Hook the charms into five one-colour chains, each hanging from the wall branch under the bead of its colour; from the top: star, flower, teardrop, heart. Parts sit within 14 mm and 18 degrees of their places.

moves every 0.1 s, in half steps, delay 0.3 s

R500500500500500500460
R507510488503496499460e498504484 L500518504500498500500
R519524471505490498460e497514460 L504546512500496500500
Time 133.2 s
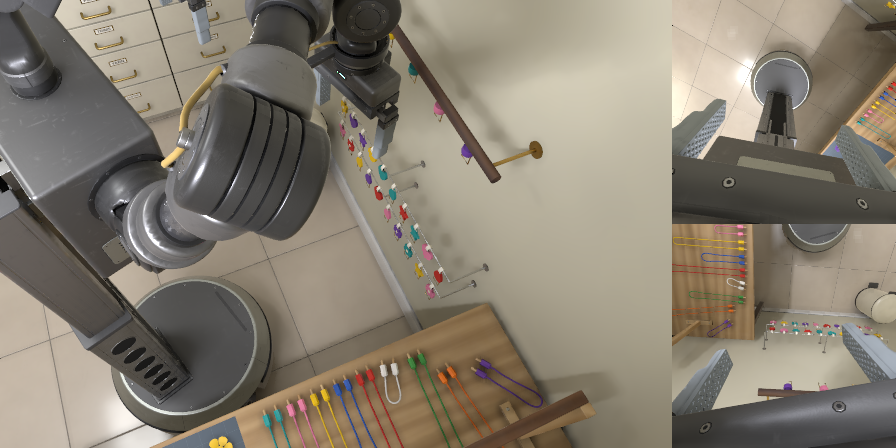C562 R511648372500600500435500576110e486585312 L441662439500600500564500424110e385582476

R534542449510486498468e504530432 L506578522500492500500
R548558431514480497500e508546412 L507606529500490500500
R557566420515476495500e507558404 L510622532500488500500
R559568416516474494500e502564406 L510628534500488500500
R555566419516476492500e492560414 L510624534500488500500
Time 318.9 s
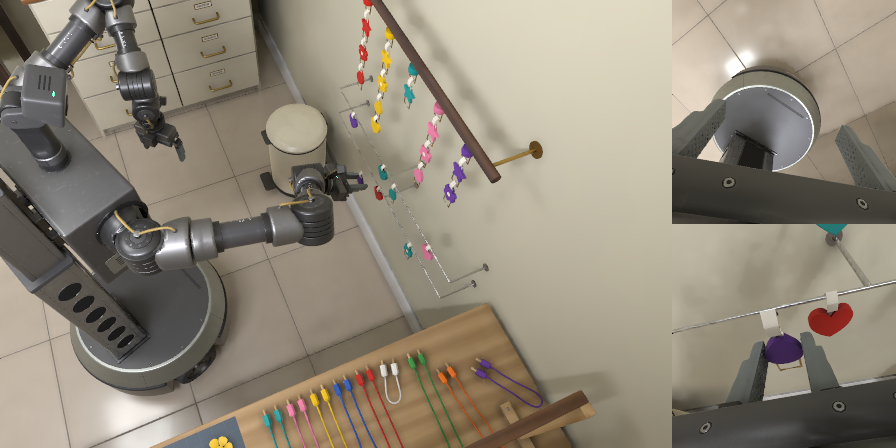C562 R536846476581547535540500408034e497772402 L383837493500600500593500463110e367731540

R528424428e501452409
R528424428e497452412
R530422428e489458407
R530426428
R530424428
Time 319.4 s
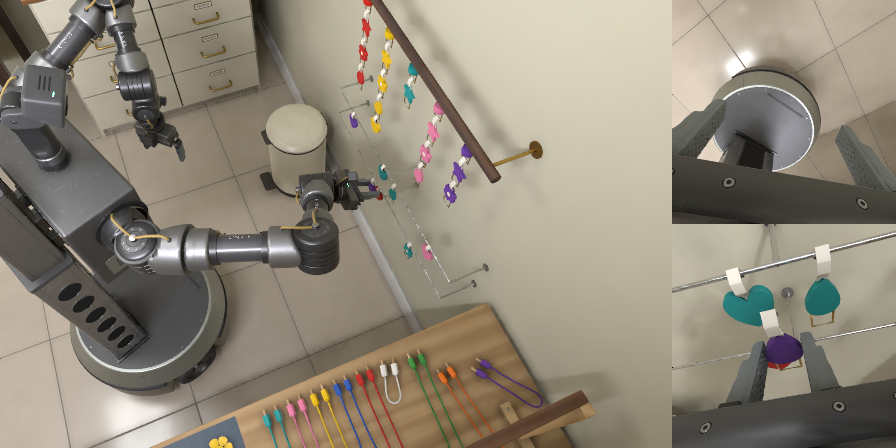C562 R543826457581547535540500408034e500760379 L383837493500600500593500463110e367731540

R532424428
R532422430
R534422429
R534422429
R534424431
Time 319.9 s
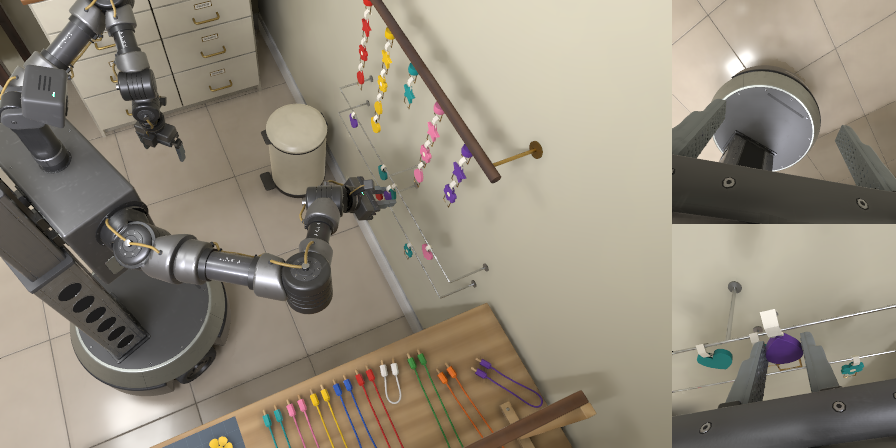C562 R551806438581547535540500408034e495752354 L383837493500600500593500463110e367731540

R536424431
R536424431
R536424431
R533432439
R529440448
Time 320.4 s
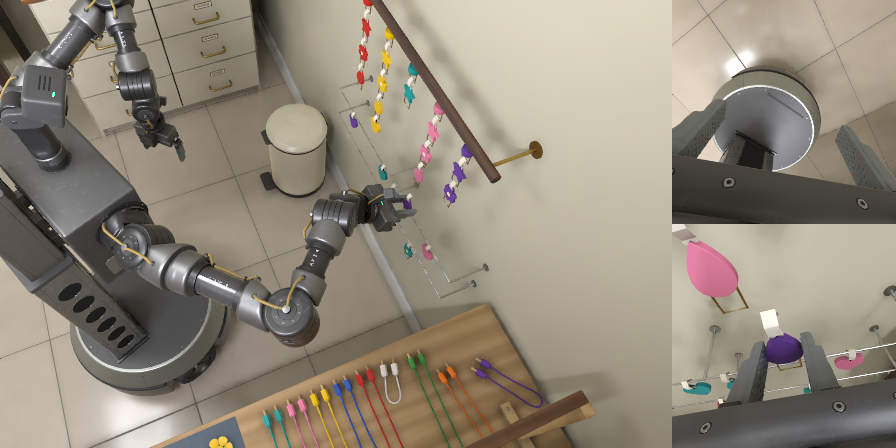C562 R560786420581547535540500408034e488753336 L383837493500600500593500463110e367731540

R523454461
R515468472
R509482485
R503494494
hold
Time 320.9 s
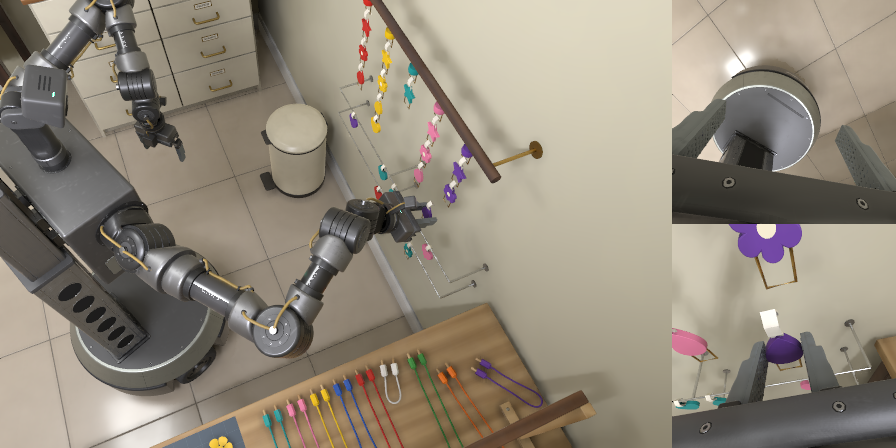C562 R567771406581547535540500408034e484754329 L383837493500600500593500463110e367731540

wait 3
R498500502
hold
hold
R500498500
hold
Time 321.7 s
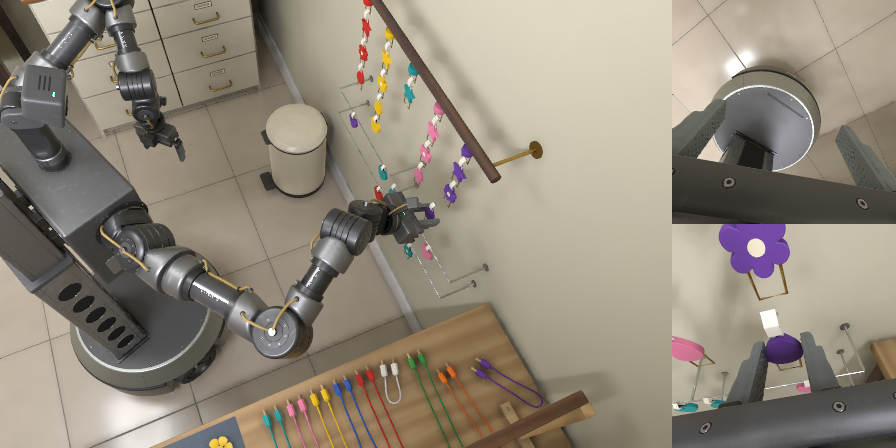C562 R568770405581547535539500408034e484753328 L383837493500600500593500463110e367731540

R504498503
R519500507e503486509
R535500512
R536498512
R526502513
R513508506
R504514503
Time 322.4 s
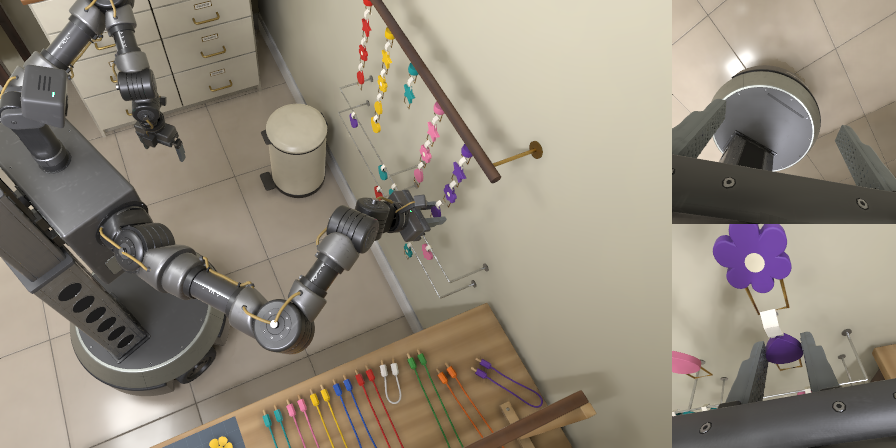C562 R573769407581547535540500408034e484751331 L383837493500600500593500463110e367731540

R500516498
R498512500500500500513
hold
hold
R500498500
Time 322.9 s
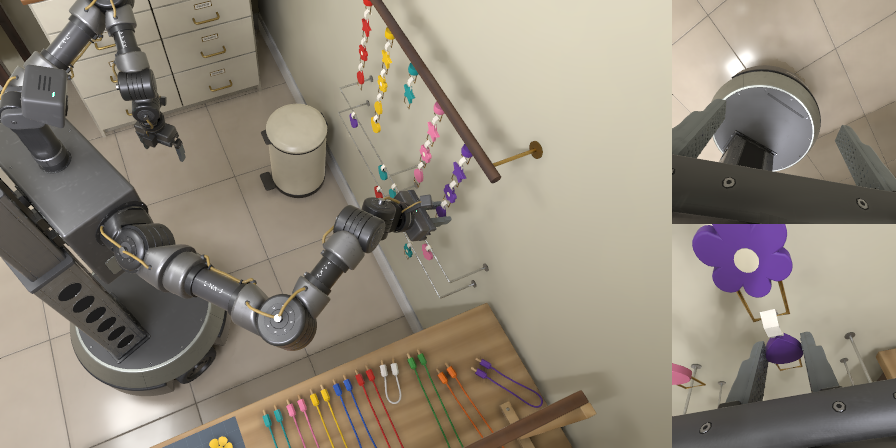C562 R575772408581547535539500408034e486751333 L383837493500600500593500463110e367731540

hold
hold
hold
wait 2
R475502490
R454510482
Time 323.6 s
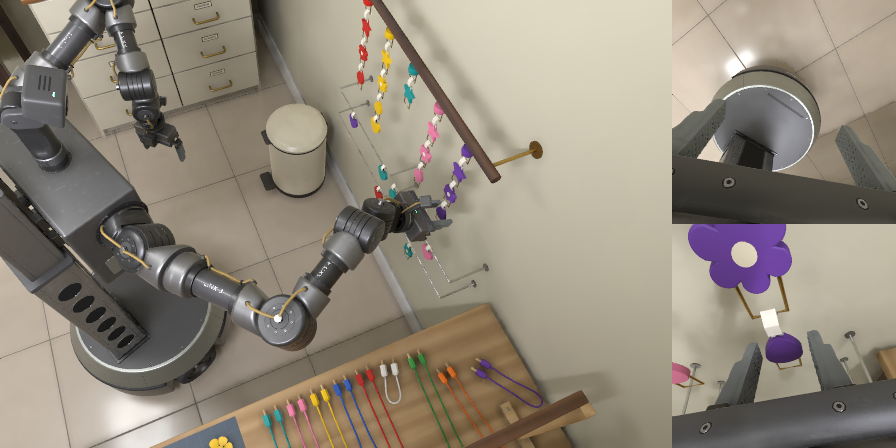C562 R575772408581547535539500408047e486751332 L383837493500600500593500463110e367731540

R456536486
R473566502500500500507
R484594511
R483606515
R481606515
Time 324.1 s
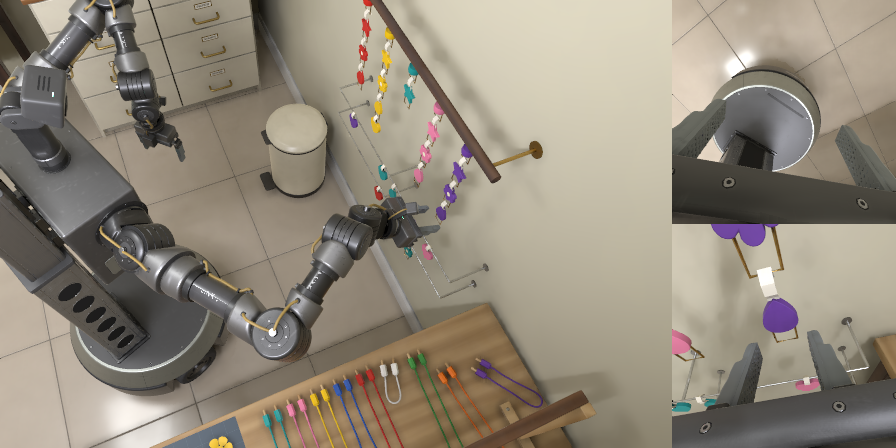C562 R568777405581547535539500408047e483755328 L383837493500600500593500463110e367731540

R484604513
R485606516
R489606518
R491608519
R493606519
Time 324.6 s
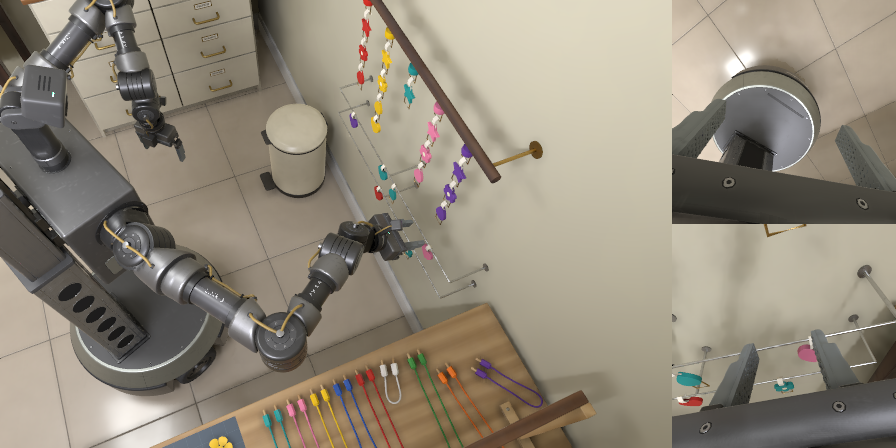C562 R564804409581547534539500408054e483762326 L383837493500600500593500463110e367731540

R497606520e524530539 Le500498500
R498604522
R499594520
R501578518
R500560514e511534530
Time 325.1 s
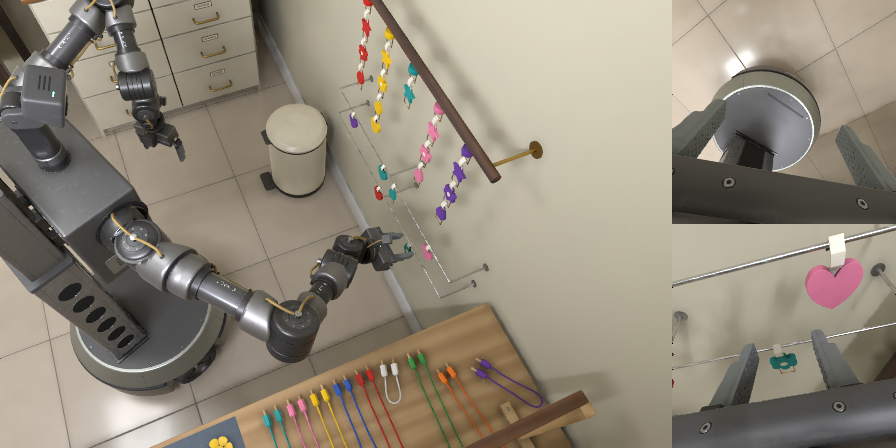C562 R562833414581547534539500408054e488768333 L383837493500600500593500463110e367731540

R500544510
R499522504
R500506502
hold
hold
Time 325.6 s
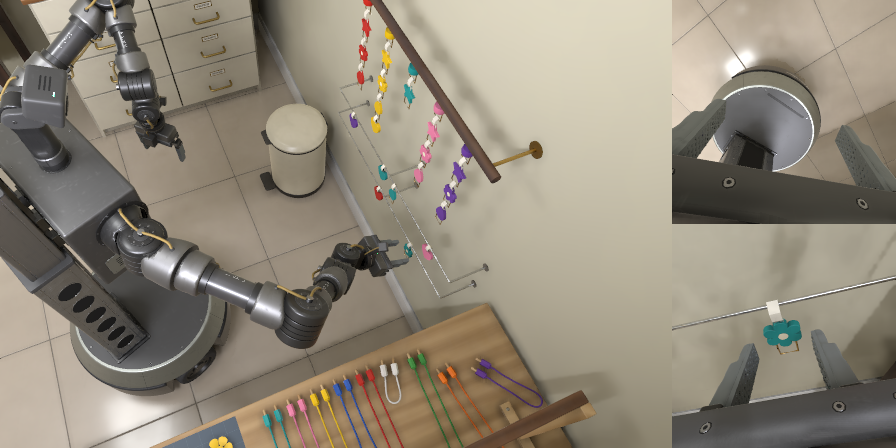C562 R563850418581547535539500408054e492776343 L383837493500600500593500463110e367731540

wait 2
R519508509
R536514516
R536516516
R525510510
R511504506
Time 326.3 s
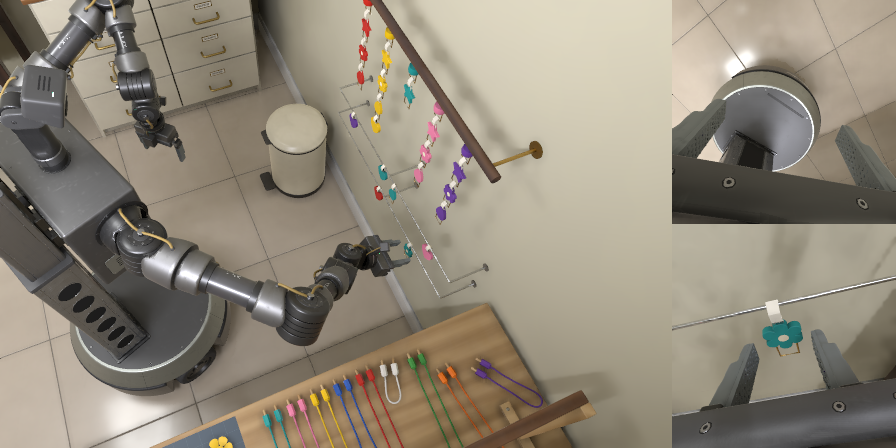C562 R565851419581547535539500408054e493777345 L383837493500600500593500463110e367731540

R504498501
R500498500
R500498500500500500483
hold
hold
hold
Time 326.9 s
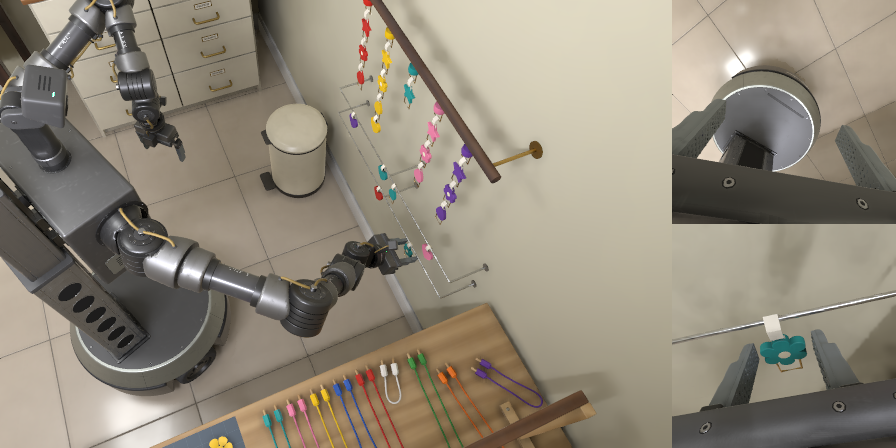C562 R570853421581547535539500408054e494779350 L383837493500600500593500463110e367731540

R500500500
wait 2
R500490500
R498482500
R494482497
R487490494
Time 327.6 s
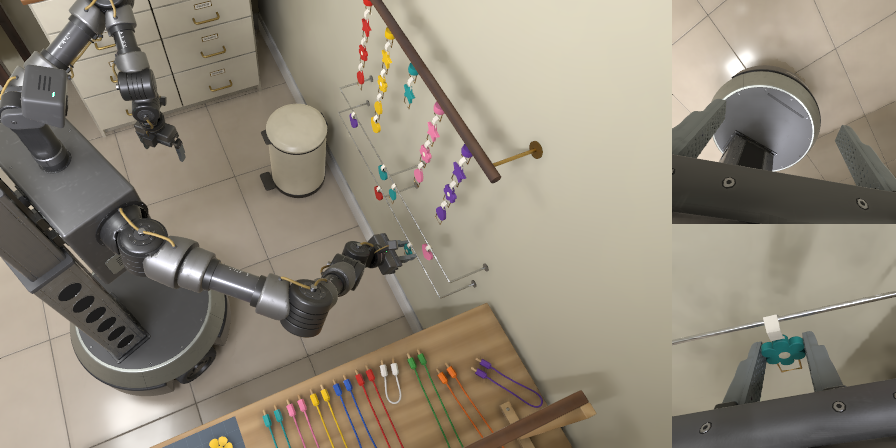C562 R570853421581547535540500408037e494779350 L383837493500600500593500463110e367731540

R477496490
R469496489
R465486490
R464472496
R472452509
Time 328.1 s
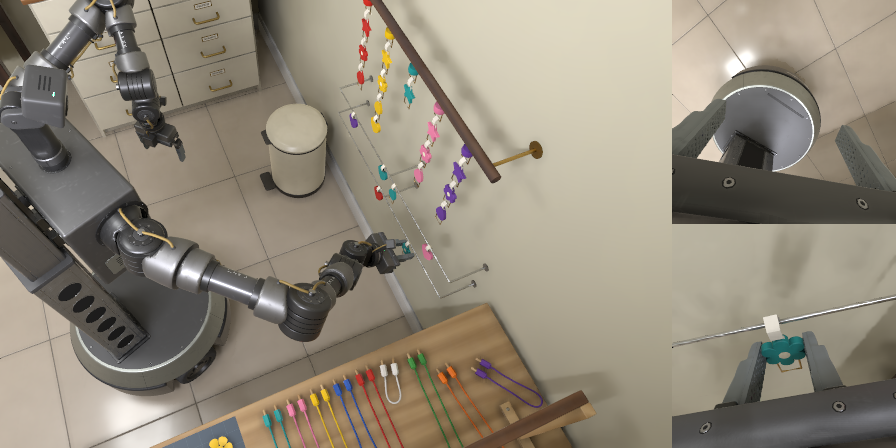C562 R567850420581547535540500408037e493777347 L383837493500600500593500463110e367731540

R480434521
R484416532
R482408535e502464500
R480404535
R480402535
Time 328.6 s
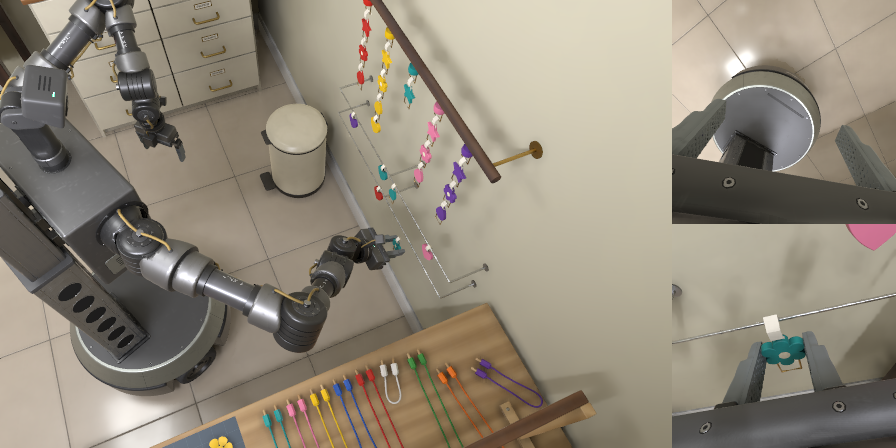C562 R559841421581547535539500408037e491774340 L383837493500600500593500463110e367731540

R482404535
R483404538
R485402538
R485404538e513450545
R485402538e512440551
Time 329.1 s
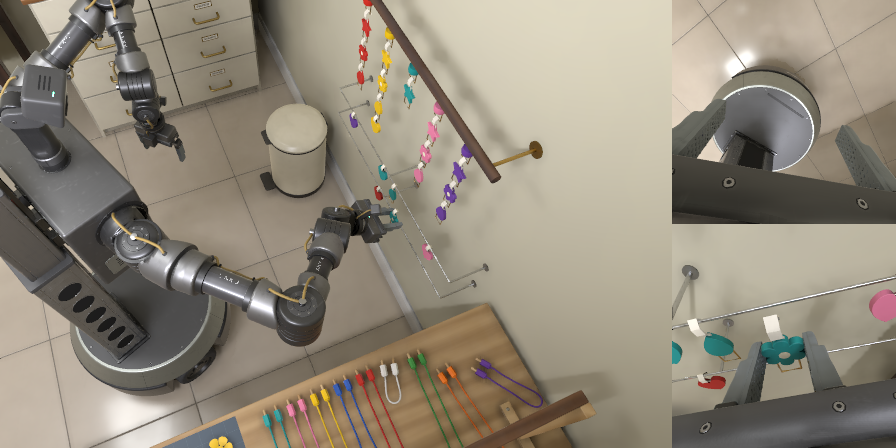C562 R554816430581547535540500408037e492765342 L383837493500600500593500463110e367731540

R485402538500502500500
R485402538
R487404540
R489404541
R489404539e488422547
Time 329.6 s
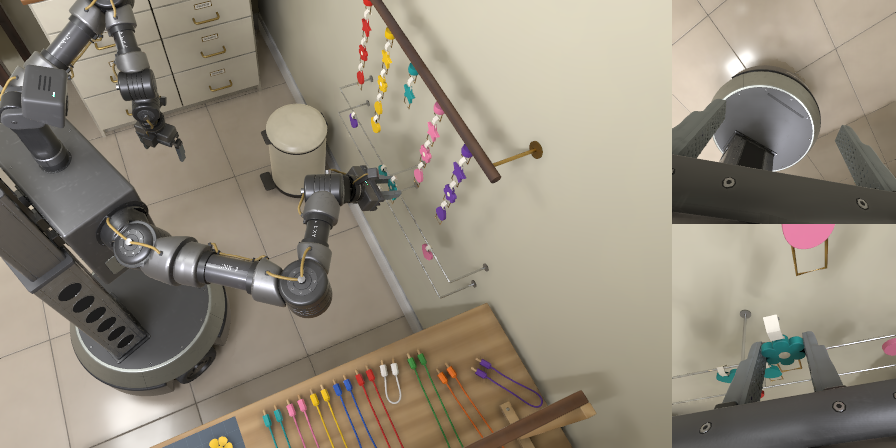C562 R550790440581547535540500408037e495752353 L383837493500600500593500463110e367731540

R489404541e477404543
R489402539e469402541
R490414535e469420537
R491426531e470432532
R494444523e478452525
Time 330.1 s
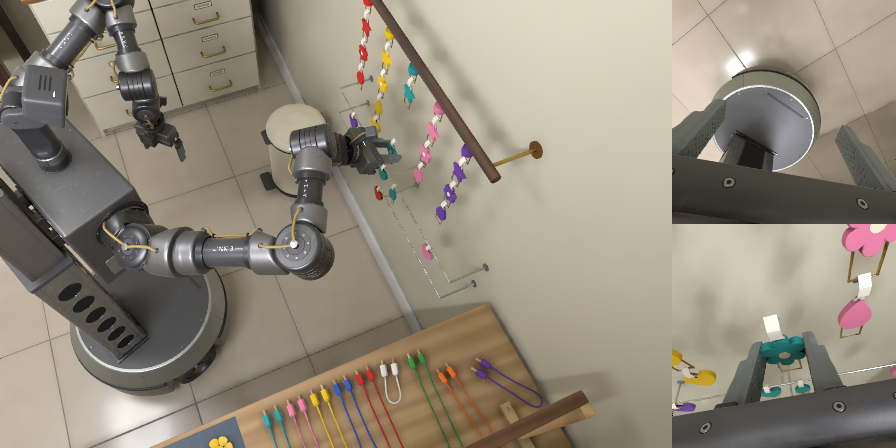C562 R548765450581547535539500408037e493734365 L383837493500600500593500463110e367731540

R495460515e485470518
R499480508
hold
hold
hold
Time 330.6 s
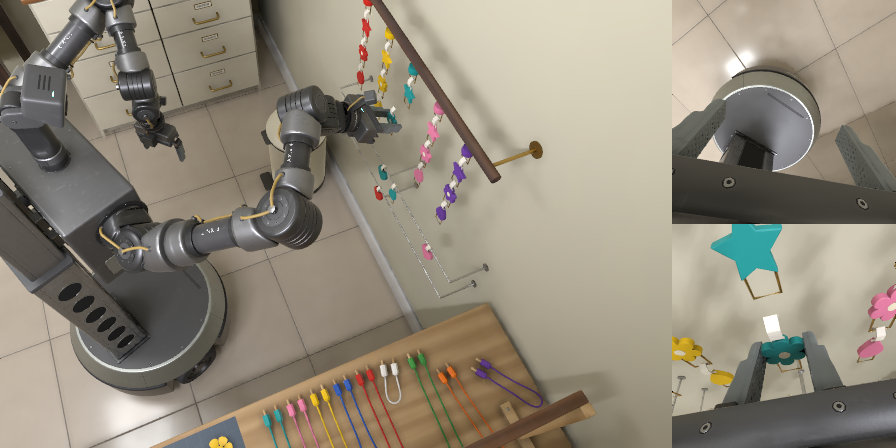C562 R545748457581547535539500408037e486718373 L383837493500600500593500463110e367731540

hold
R519498509
R536496516
R538498517
R529500511
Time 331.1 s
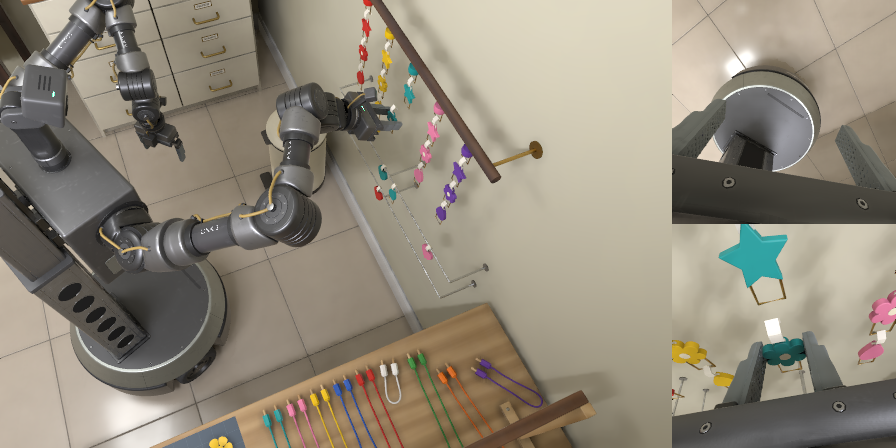C562 R546747458581547535539500408037e486717374 L383837493500600500593500463110e367731540

R513508504
R502514500
R500514500
R500510500500500500515
hold
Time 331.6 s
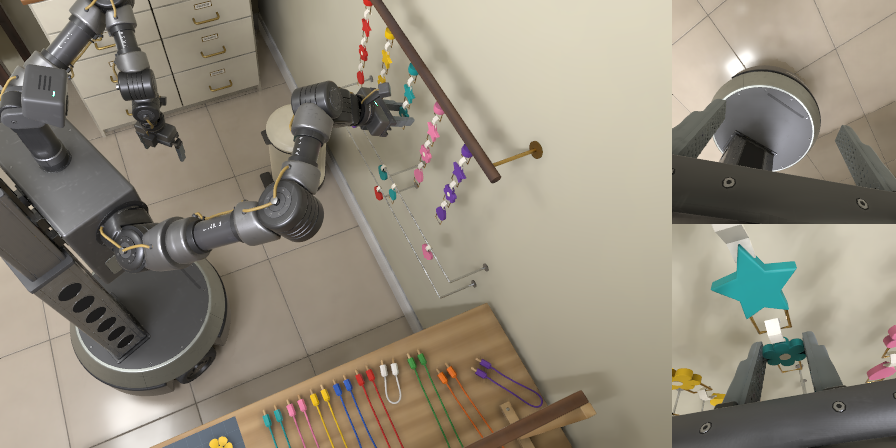C562 R553747461581547534539500408037e487719377 L383837493500600500593500463110e367731540

hold
hold
hold
hold
hold
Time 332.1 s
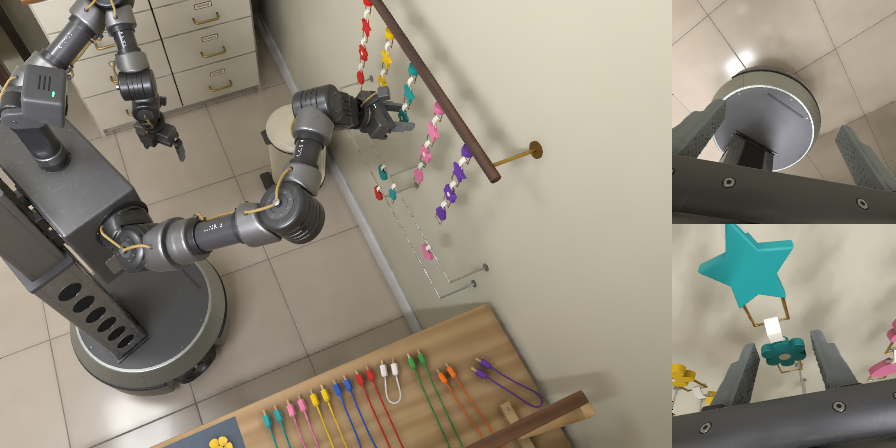C562 R553749461581547534539500408052e488720377 L383837493500600500593500463110e367731540

R475502490
R455510480
R461534479
R480562485500500500495
R494590487e517536483
R496600485e517540483
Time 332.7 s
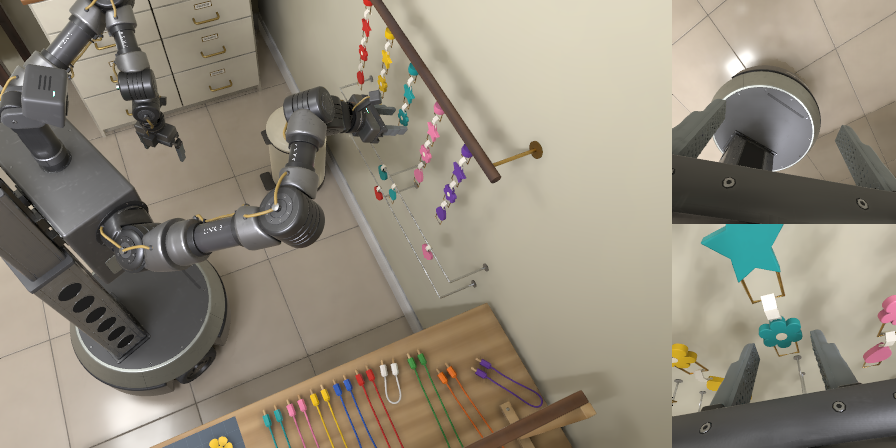C562 R547751458581547535539500408052e487720375 L383837493500600500593500463110e367731540

R496602485e519544483
R494600485e518546487
R498598488
R502600490
R504600490
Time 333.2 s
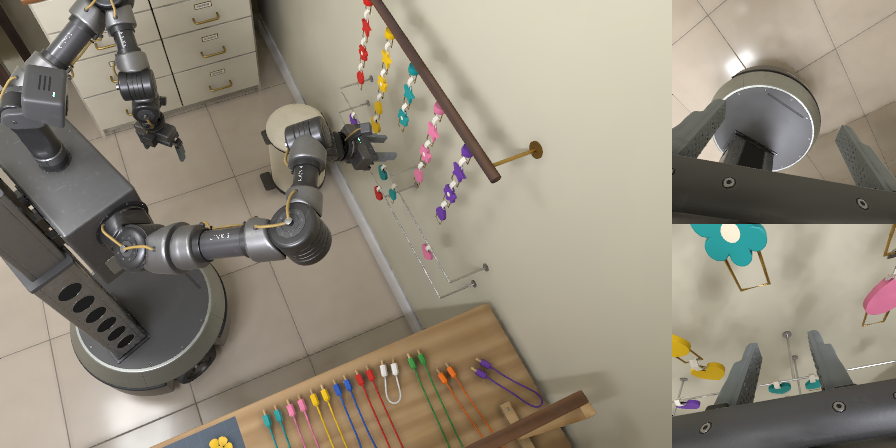C562 R545775454581547535539500408047e492729370 L383837493500600500593500463110e367731540

R506600489
R508600489e512554490
R512598492e510552491
R511588494e510560489
R509576493e505558485
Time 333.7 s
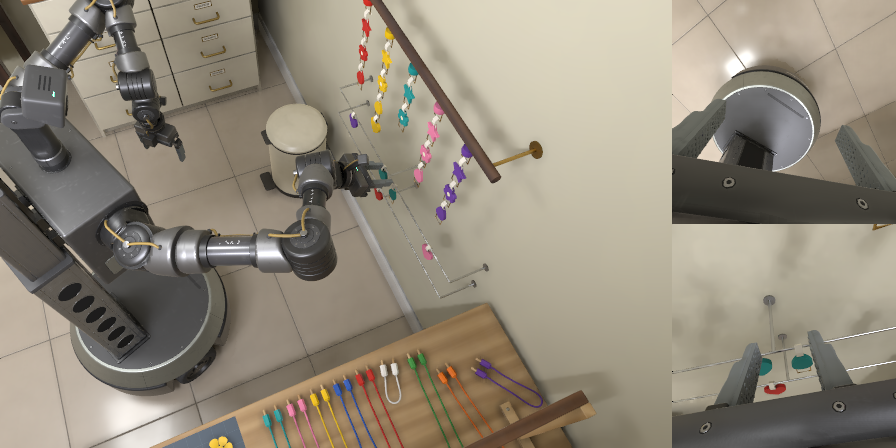C562 R546801452581547534539500408047e496743369 L383837493500600500593500463110e367731540

R507560495e502540490
R505540497
R502520500
hold
hold
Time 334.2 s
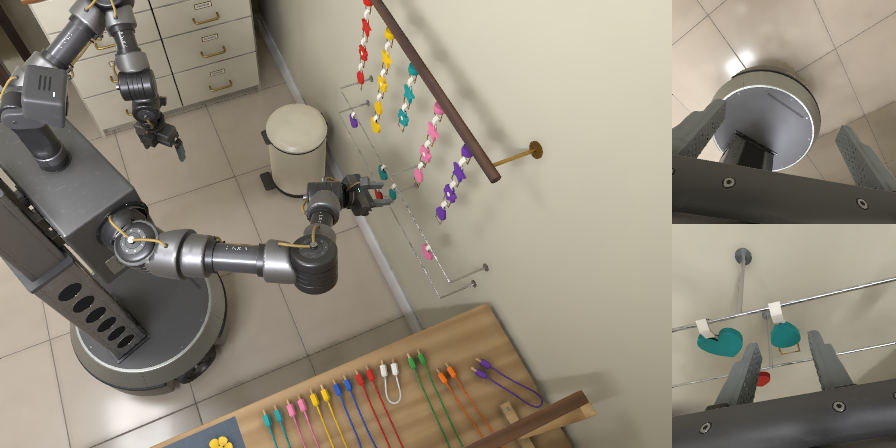C562 R549821450581547534539500408047e498757367 L383837493500600500593500463110e367731540

hold
R517508509
R534516516500498500500
R534516516
R525508510
R513502506
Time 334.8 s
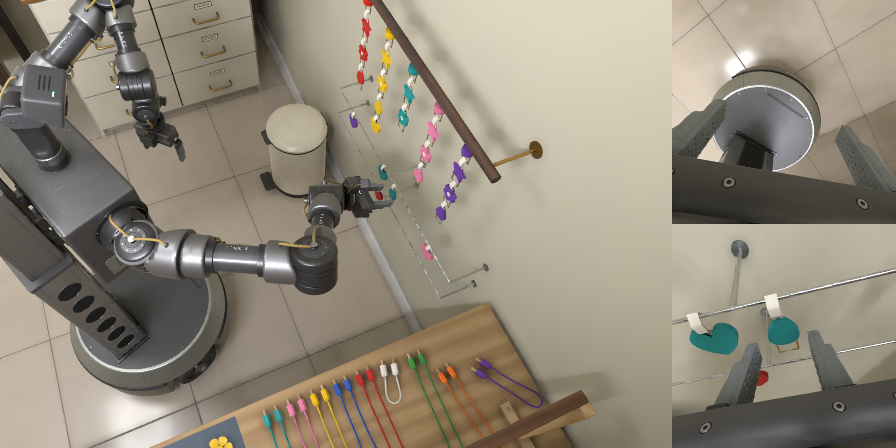C562 R550823451581547534539500408047e499759368 L383837493500600500593500463110e367731540

hold
hold
R500500500500500500485
hold
hold
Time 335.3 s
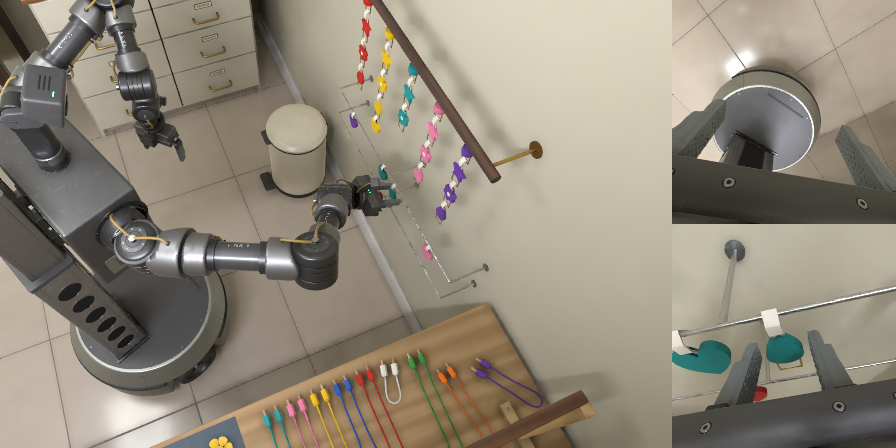C562 R556826453581547535540500408047e499760370 L383837493500600500593500463110e367731540

hold
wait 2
R500490500
R498480500
R492480497
R485490493
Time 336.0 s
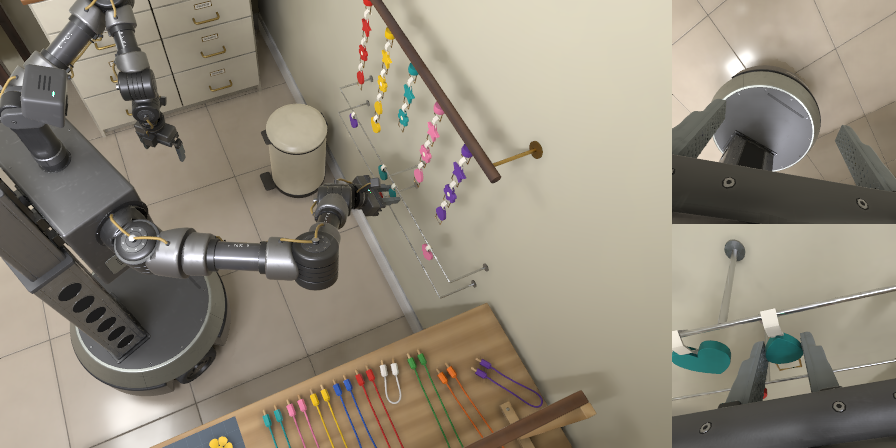C562 R556826453581547535540500408034e499760370 L383837493500600500593500463110e367731540

R477496490
R470496487
R465484488
R467470490
R476450498e496468499
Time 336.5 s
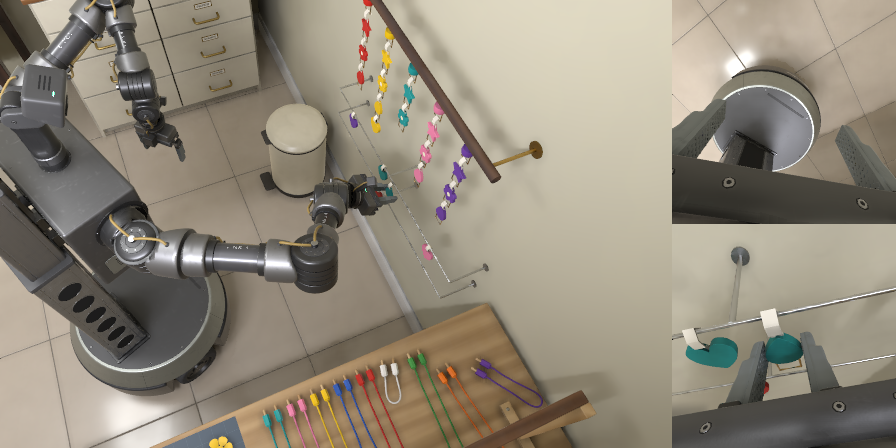C562 R553823452581547535540500408034e499759368 L383837493500600500593500463110e367731540

R485434506
R490416512
R490408512500502500500
R492404513
R493402515
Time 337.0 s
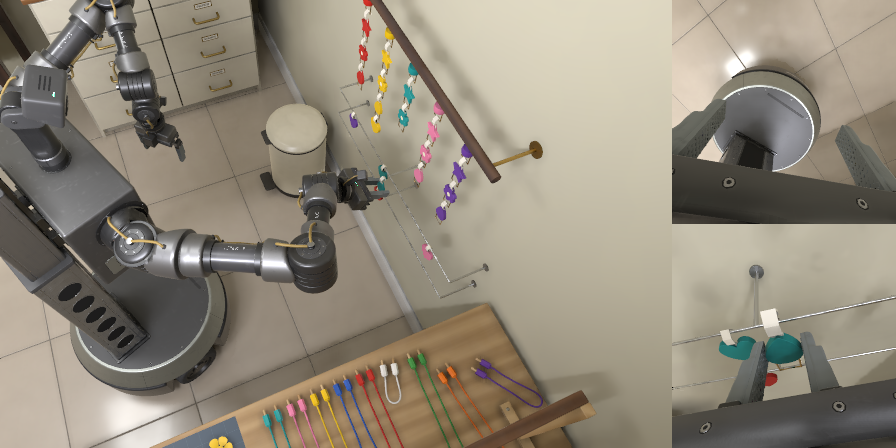C562 R546811451581547535540500408034e498753366 L383837493500600500593500463110e367731540

R499402516e487444516
R501404516e485444516
R503414517e486452514
R504426515
R504442511
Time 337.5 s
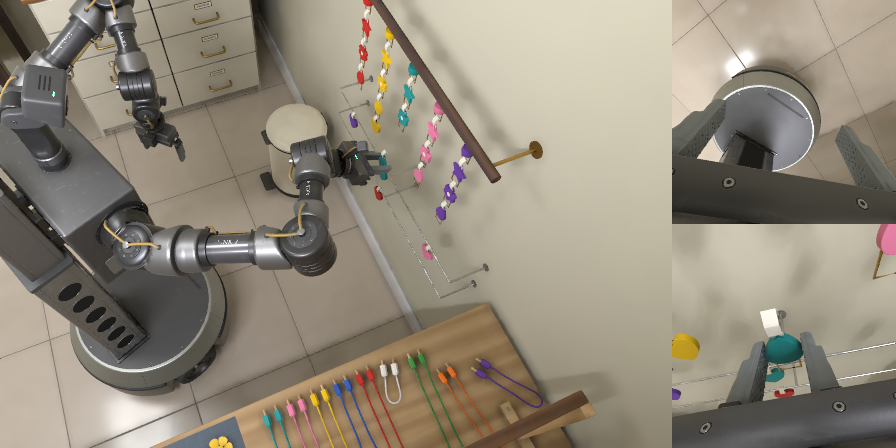C562 R545785455581547535540500408034e496740370 L383837493500600500593500463110e367731540

R503460509
R501478506
hold
hold
hold
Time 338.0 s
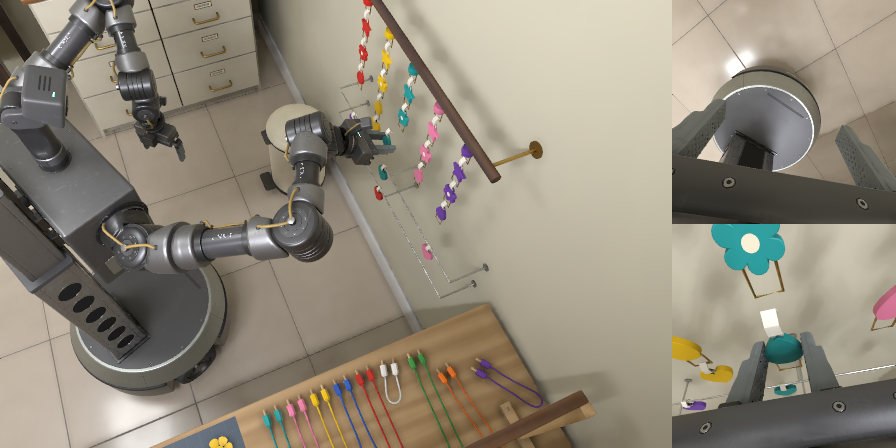C562 R545770458581547535539500408034e493731373 L383837493500600500593500463110e367731540

hold
R519500507
R536500514
R538500517
R526500513
R513508506
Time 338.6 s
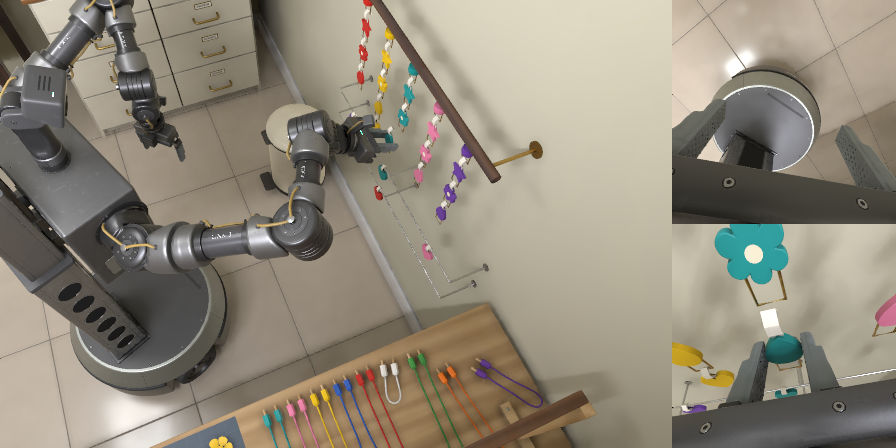C562 R548769459581547535539500408034e493731373 L383837493500600500593500463110e367731540

R504516501
R500516500
R498510500500500500513
hold
hold
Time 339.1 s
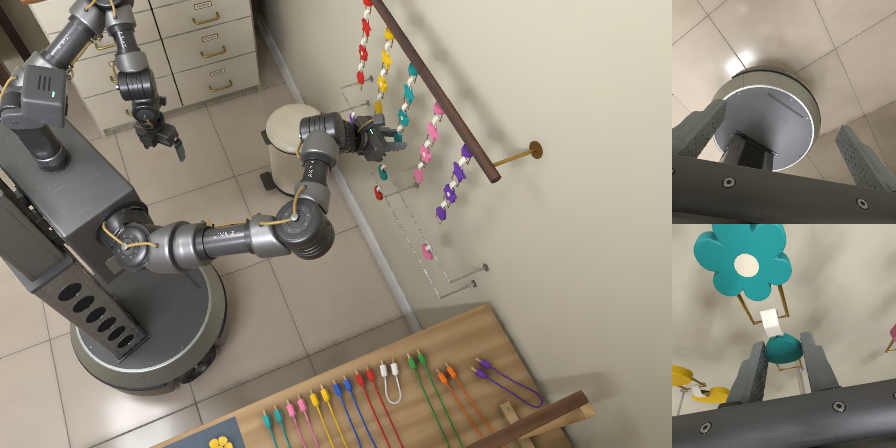C562 R553772461581547535539500408034e494734375 L383837493500600500593500463110e367731540

hold
hold
hold
hold
hold
